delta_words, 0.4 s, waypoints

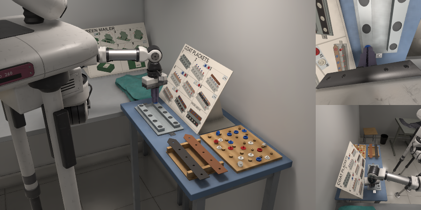R -19 703 1415, 1 100 -1, -84 0 -55, 3. Camera 741, 0 46 89, 100 1 0

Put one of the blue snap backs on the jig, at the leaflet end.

R down 1 open 15
